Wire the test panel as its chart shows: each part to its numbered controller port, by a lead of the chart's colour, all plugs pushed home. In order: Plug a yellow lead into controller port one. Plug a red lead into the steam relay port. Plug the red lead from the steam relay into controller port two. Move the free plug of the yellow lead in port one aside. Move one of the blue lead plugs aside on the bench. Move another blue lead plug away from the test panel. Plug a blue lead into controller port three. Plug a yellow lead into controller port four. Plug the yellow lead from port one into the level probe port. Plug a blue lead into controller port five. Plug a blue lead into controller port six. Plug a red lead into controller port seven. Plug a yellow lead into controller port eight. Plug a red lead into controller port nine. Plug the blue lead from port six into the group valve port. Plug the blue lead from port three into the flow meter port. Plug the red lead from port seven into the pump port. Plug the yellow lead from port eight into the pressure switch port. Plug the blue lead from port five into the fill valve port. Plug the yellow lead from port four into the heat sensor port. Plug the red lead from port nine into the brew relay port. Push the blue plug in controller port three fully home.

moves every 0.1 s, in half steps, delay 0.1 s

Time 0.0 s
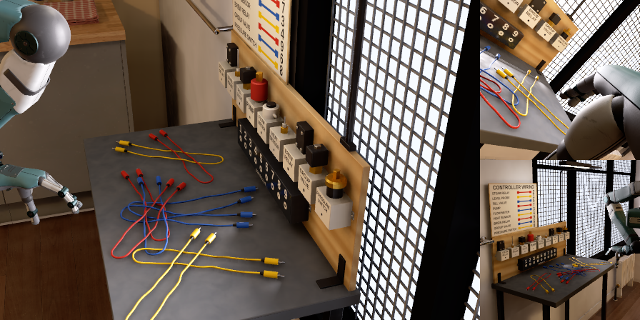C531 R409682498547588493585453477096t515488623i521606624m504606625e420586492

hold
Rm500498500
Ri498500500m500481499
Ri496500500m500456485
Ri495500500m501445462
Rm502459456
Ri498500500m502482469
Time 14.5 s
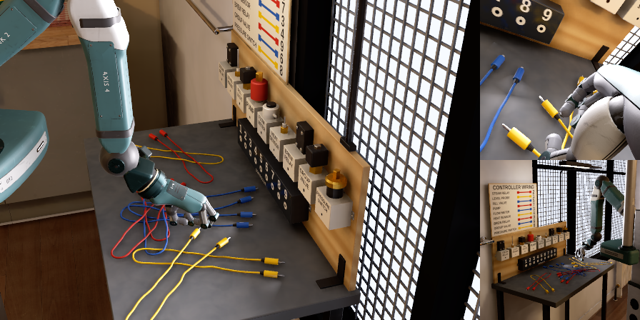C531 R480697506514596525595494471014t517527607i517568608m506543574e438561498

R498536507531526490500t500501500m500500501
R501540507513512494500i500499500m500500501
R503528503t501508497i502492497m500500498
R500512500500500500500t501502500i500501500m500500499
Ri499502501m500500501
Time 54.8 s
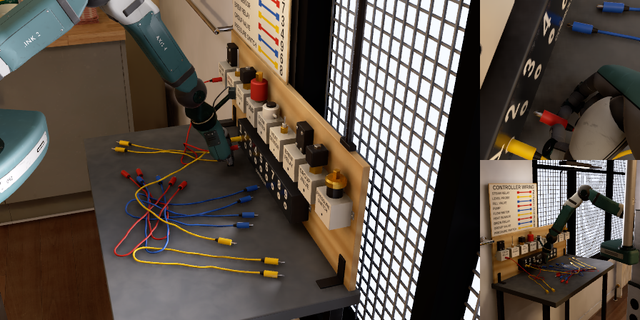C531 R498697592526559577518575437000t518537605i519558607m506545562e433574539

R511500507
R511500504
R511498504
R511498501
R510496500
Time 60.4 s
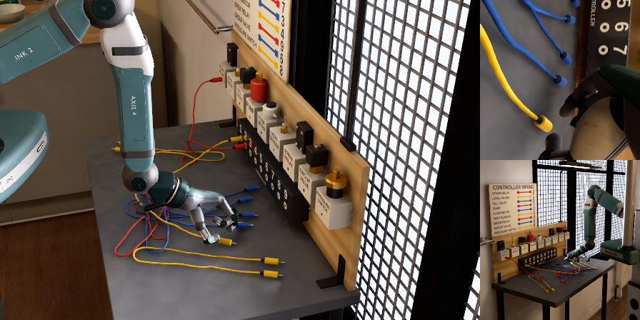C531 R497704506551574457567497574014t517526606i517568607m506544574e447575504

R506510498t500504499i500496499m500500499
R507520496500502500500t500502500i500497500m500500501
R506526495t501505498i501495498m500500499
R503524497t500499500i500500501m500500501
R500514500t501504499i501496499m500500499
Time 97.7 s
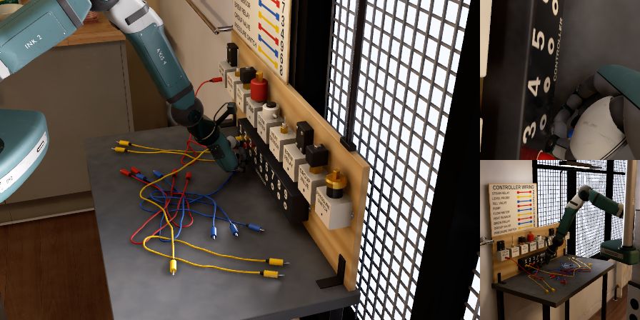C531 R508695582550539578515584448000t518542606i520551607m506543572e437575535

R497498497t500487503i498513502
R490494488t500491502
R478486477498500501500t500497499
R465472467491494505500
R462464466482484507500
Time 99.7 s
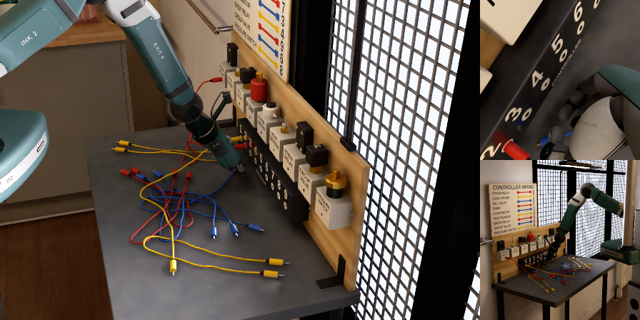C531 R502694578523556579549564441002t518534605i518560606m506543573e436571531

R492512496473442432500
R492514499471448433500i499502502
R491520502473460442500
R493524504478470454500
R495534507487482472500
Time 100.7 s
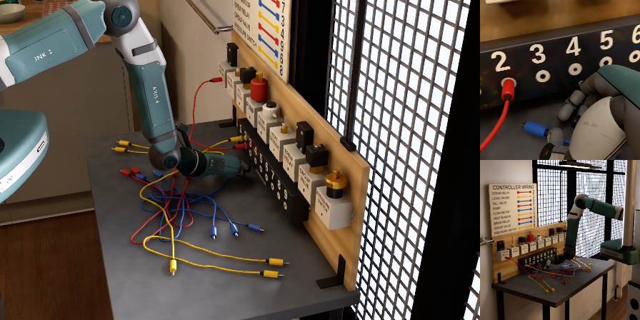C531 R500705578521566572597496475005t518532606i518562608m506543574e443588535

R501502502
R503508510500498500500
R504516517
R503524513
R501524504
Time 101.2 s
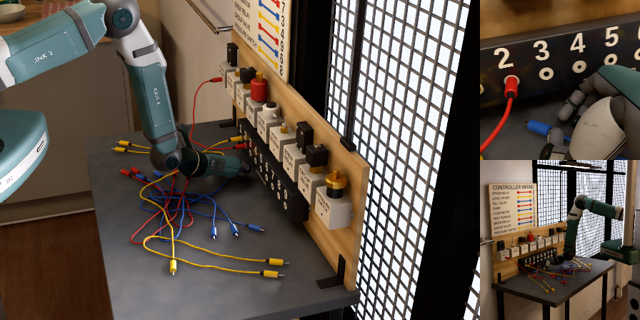C531 R500706580521565573597496476005t518532606i518562608m506543574e443590536

R500516500
hold
hold
Rt499504501i501495500
hold
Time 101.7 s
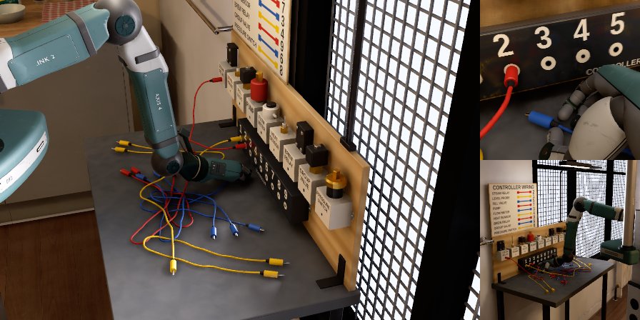C531 R501709581520565573597496476005t519533606i518561608m506543574e444593537

Ri501495500
Ri500495500
Rt498502500i500495500
Ri500495500
Rt499501498i501497498
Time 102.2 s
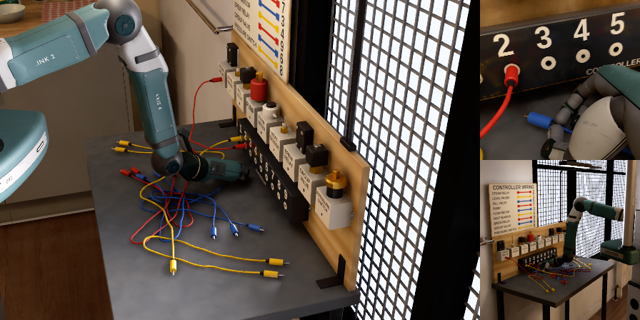C531 R501709581520565573597496476000t519536607i519554608m506543574e444593537

Rt500510494i502490493m500500498
Rt501517489i504484488m500500497
Rt501520488i503482487m500500497
Rm500500497
Rm500500497
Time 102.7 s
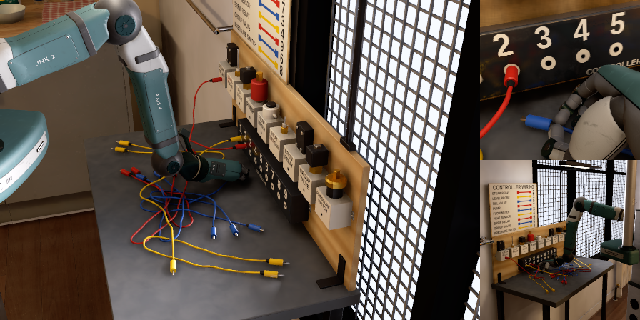C531 R501709581520565573597496476000t519536606i519553608m506543571e444593537

Ri504481486m500500497
Rt502520487m500500497
hold
Rm500500497
hold
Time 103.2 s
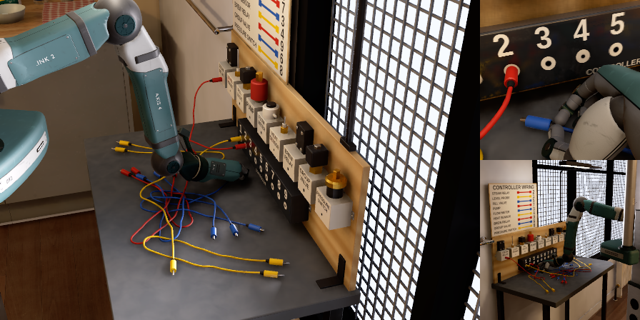C531 R501709581520565573597496476000t519536607i519553608m506544567e444593537

Rm500500497
hold
hold
R497504497m500501498
R487502487
R475502476
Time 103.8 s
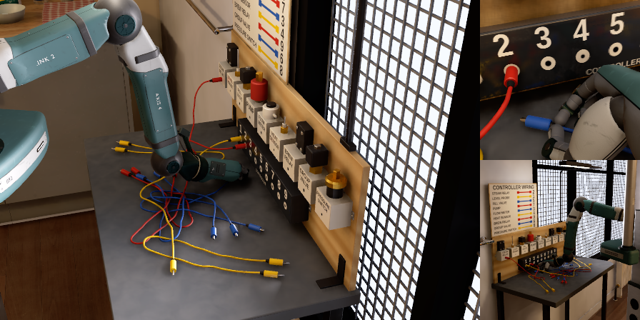C531 R500709580520565573597496476000t519537607i519553609m506544563e444593537

R470502470500502500500
R473504473
R482504484
R491504492
hold
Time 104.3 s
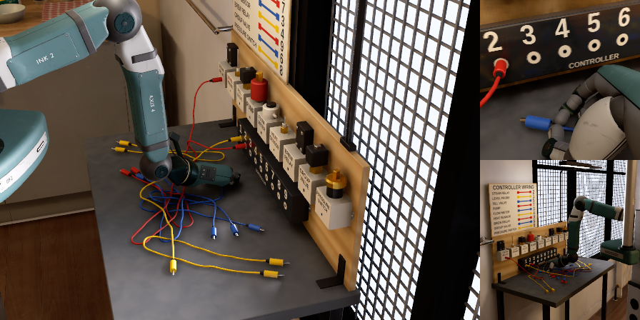C531 R495709575521565573597496475000t519537607i519553609m506545562e444591535

hold
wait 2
Rt501516491i503486489m500500502
Rt500505497i501499496m500499507
Rt499494501i499510499m500497508
Rt498491500i498513499m500499508
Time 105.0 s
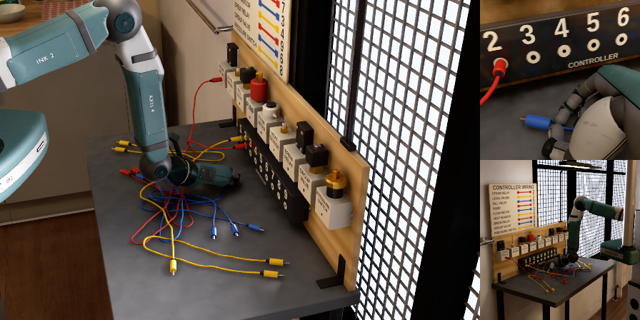C531 R495709575521565573597496475000t519537606i519554608m506544567e444591535

Rt498489501i498513500m500501506
Rt498490501i499506500m500502505
Rt498493501i500501500m500501504
Rt498495501m499501504
Rt498497500
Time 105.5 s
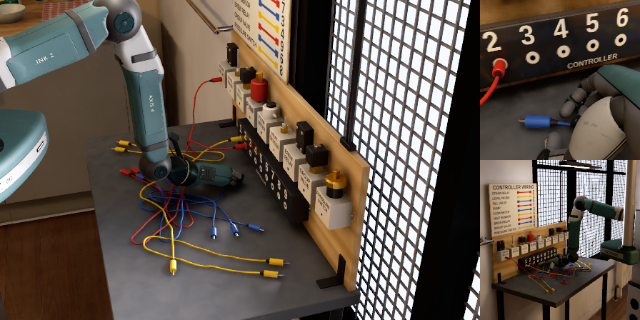C531 R495709574522565572597496475013t518527606i517566607m507543574e444591535

hold
R498498501t498499500
R498488501t498500500
R498478501
R498472501t500502500m500501500
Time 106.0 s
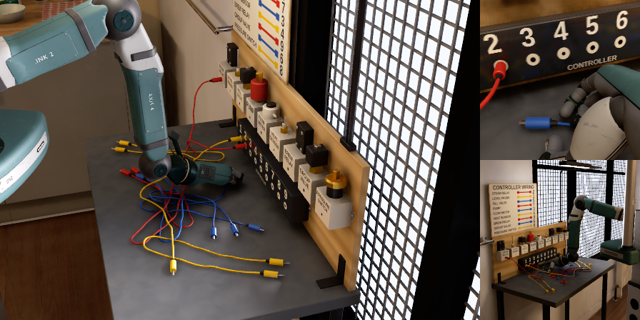C531 R495708574521566572597496475015t516525606i518566607m506544576e444590535

R498480501t501503500m501500498
hold
hold
R500500500
Ri500499500
R503500503491496502500t500501500i500498500m500500499
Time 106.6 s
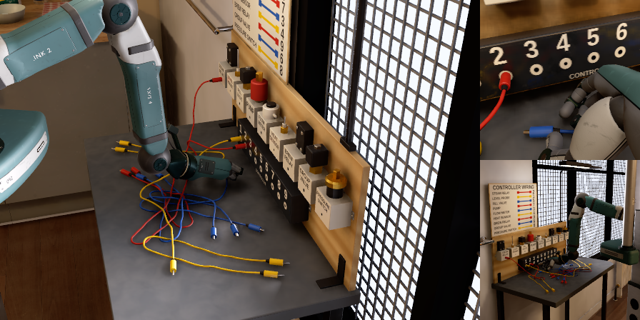C531 R495704575521565573597496475012t517528606i518566607m507544574e443586535

R506502508483490504500i500499500m499500500
R507502512477488503500t500503499i500497499m500500499
R507502512475486505500t500500501i500500501m500500501
R507506512475484505500t500499501i500501501
R507510512475484505500m500500501
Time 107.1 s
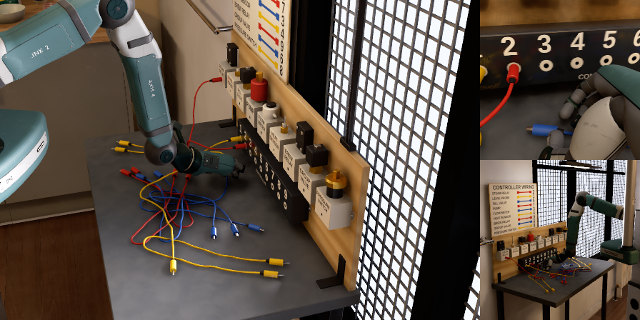C531 R496705576514575564598496483008t517530606i518564607m506544574e441583534

R506516508483488504500
R504522505490494503500
R501520502496496501500
hold
hold
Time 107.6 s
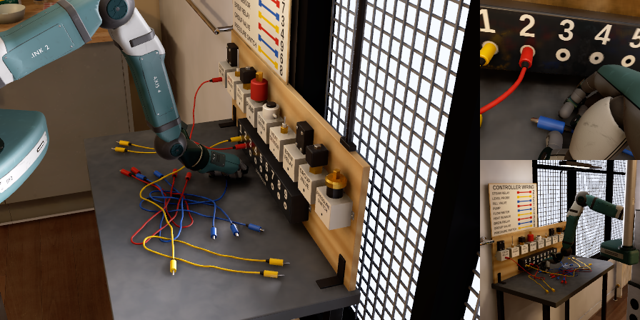C531 R497709578507584554600496493010t518529606i518565608m506544575e441584535

hold
hold
Rt499504501i500495500
R502504499
Ri501494500
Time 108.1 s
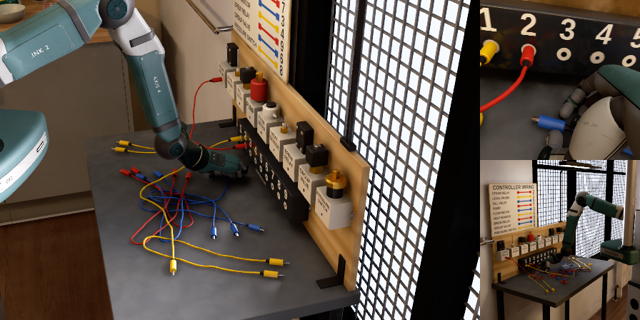C531 R496709578507584554600496493009t518530606i518564608m506544575e441584535

Rt499502500i501494499
Rt499502500i501494499
Rt499501500i500499500
Rt500503498i501495497m500500498
Rt500511494i502489493m500500497
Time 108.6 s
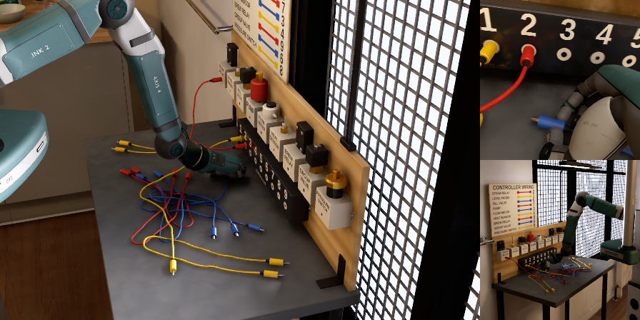C531 R496709578507584554600496493003t519533606i519557608m506544575e441584535

Rt501517490i503483488m500500497
Ri504484490m500500497
Rt501518490i504483489m500500497
Rm500500497
Rm500500497
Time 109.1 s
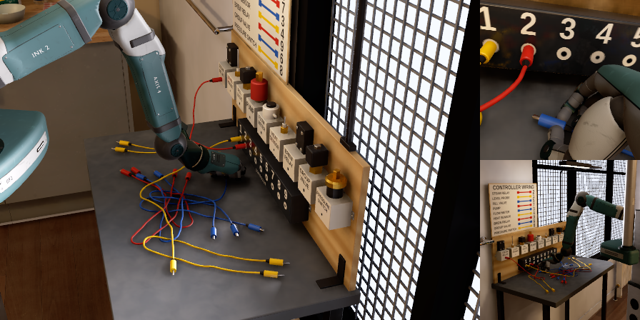C531 R497710578507584554600496493000t519534605i519556607m507544570e441584535

Rm500500497
hold
Rm500500497
R499500498
R499496498
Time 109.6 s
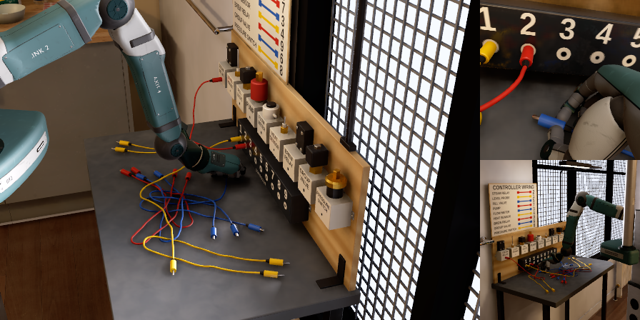C531 R497710578507584554600496493000t519535606i519556607m507544565e441584535

R500490500i504483489m500501498
R500482500t501513493i503486492m500501498
R500474500t500509495i502490495m500501498
R500470500t500508496i502492496
R500472500
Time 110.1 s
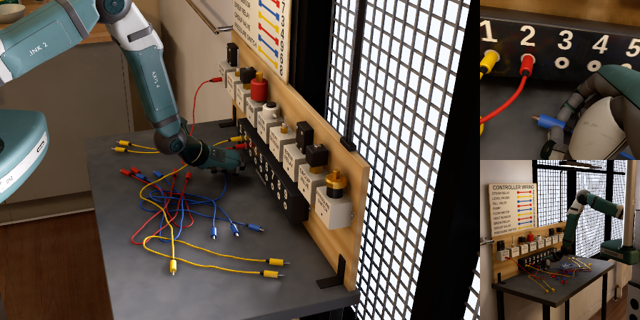C531 R497705578507584554600496493001t519534606i519556608m507545562e440581535

hold
hold
R500500500
hold
R502498499503504503500
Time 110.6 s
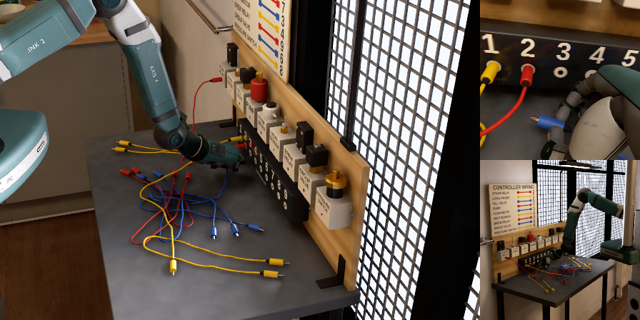C531 R497703578507584554600496493001t518534606i520556608m507545562e439578534

R503498497509512514500
R504496499515522521500
R506494501517528527500
R507494499518530529500
R507494499518532529500
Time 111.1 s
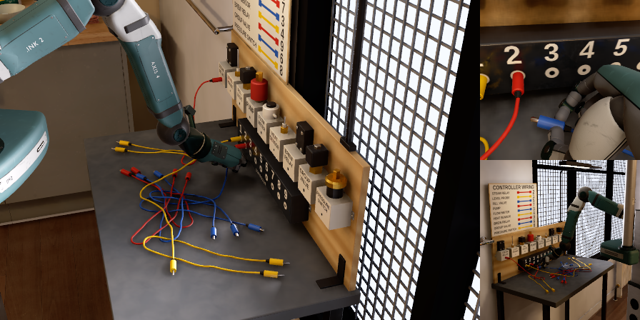C531 R497702578503579561597513478001t518534606i520556608m507545562e438577533

R506494498517532527500
R506494498516532529500
R506492498514534527500
R507492499514534527500
R504494499513534525500
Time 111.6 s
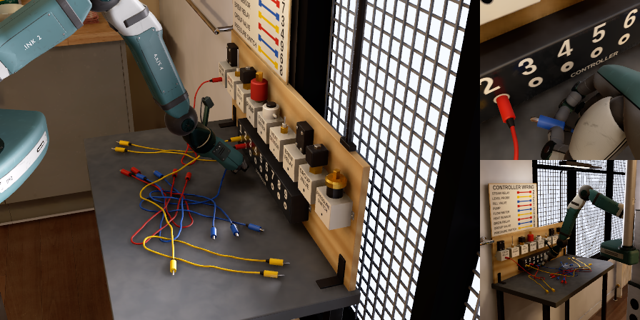C531 R499700579504570571580541455001t518534606i520556608m507545562e437575533

R504494499513534525500
R503494500510536525500t501508495
R504492502510536525500
R504492502510536525500
R506492501509536524500
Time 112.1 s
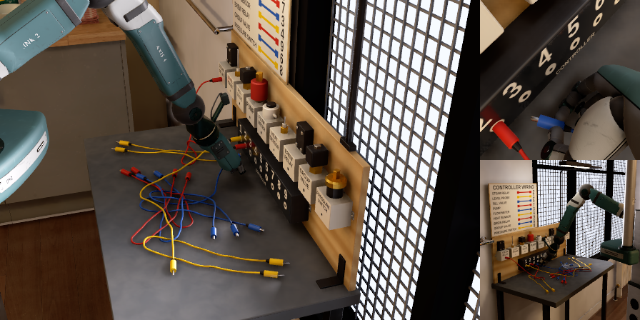C531 R500698579513564576551561440001t518534606i520556608m507545562e436573533

R503492500508538522500
R504492502506538523500
R503494503505536522500t501508495
R503494503504530517500
R501496502502522512500
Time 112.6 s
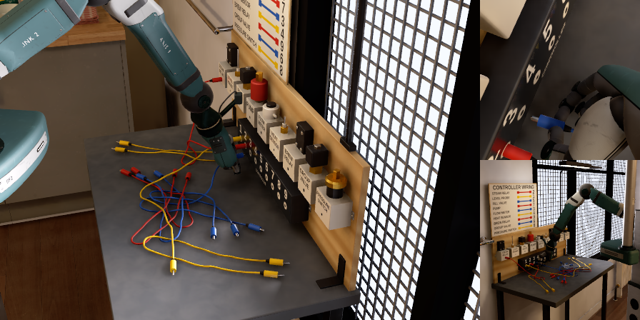C531 R501696580525563574517572433001t518534606i520556608m507545562e435572533

hold
hold
R504498502500502500500t502508495
R505498503
R507498505
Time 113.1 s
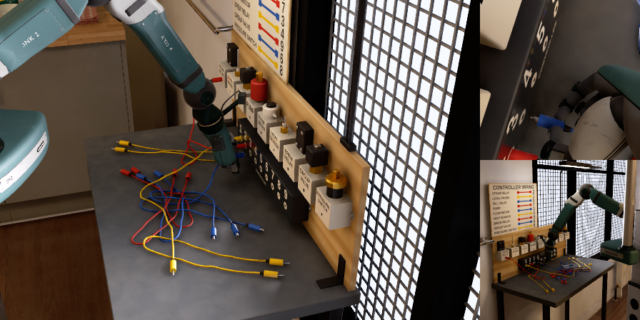C531 R502696580528563572508573432001t519534606i520556608m507545562e435573534

R508500504
R511500504
R510500502
R510498502
hold
